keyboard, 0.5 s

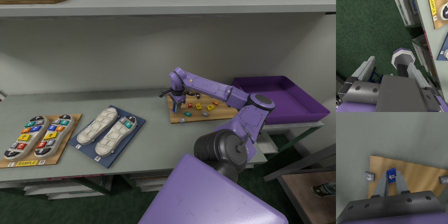R 48 526 494, 0 100 0, -47 0 88, 23. L -547 287 -93, 0 100 0, 59 0 81, 94. Base. Head -54 48. Camera 1418, 0 75 67, 100 0 0

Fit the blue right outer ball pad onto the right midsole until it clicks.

R> a80 r27 s30 q29 x23
